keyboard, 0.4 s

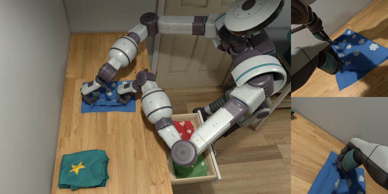R -267 1161 859, 0 100 0, -99 0 -11, 0, tips 20 46 153, 30 62 154, 8 63 155. L -63 1162 877, 0 100 0, 100 0 -4, 0, tips 20 -47 154, 29 -64 155, 4 -59 153. Base. Camera 2019, 4 79 61, 100 -5 0

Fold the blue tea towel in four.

R> f13 s3 L> f13 s3
